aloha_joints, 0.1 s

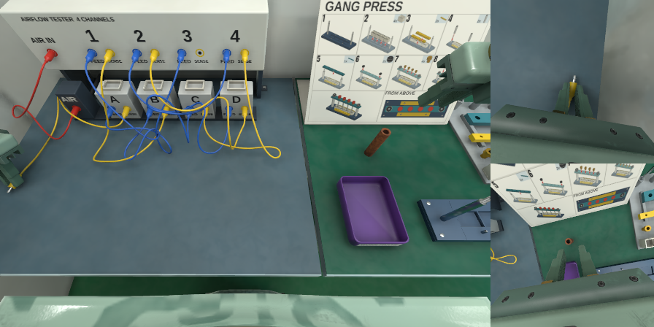R joints 129 75 -115 125 -124 89 -156, 466 -340 212, 35 0 -94, 0 -100 0, 26. L joints 94 69 -113 72 -115 99 -36, 403 552 17, -34 5 -94, 14 99 0, 12. Torso joints 289. Base. Head 0 59. Camera 154 0 508, 51 0 -86, 0 -100 0
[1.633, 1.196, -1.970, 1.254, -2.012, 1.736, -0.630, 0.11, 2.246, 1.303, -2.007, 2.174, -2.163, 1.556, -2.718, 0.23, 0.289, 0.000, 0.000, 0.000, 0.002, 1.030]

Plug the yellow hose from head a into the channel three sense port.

[1.657, 1.205, -1.975, 1.273, -2.031, 1.759, -0.647, 0.00, 2.246, 1.304, -2.007, 2.175, -2.163, 1.556, -2.719, 0.23, 0.289, 0.000, 0.000, 0.000, 0.002, 1.029]
